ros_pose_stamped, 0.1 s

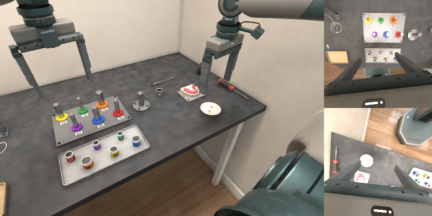R 426 -555 198, 0 0 -100, 0 100 0, 128. L 642 -121 263, 0 0 -100, 0 -100 0, 128. Camera 121 -57 546, 59 -48 -64, -63 -78 0
right_pose: {position: {x: 0.4259, y: -0.5553, z: 0.1983}, orientation: {x: 0.000, y: -1.000, z: -0.001, w: 0.001}}
right_gripper: {position: 0.1280}
left_pose: {position: {x: 0.6420, y: -0.1206, z: 0.2634}, orientation: {x: -1.000, y: -0.001, z: 0.001, w: 0.001}}
left_gripper: {position: 0.1280}

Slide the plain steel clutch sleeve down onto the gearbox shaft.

right_pose: {position: {x: 0.4261, y: -0.5553, z: 0.1694}, orientation: {x: 0.000, y: -1.000, z: 0.000, w: 0.001}}
left_pose: {position: {x: 0.6418, y: -0.1204, z: 0.2343}, orientation: {x: -1.000, y: -0.001, z: 0.000, w: 0.000}}
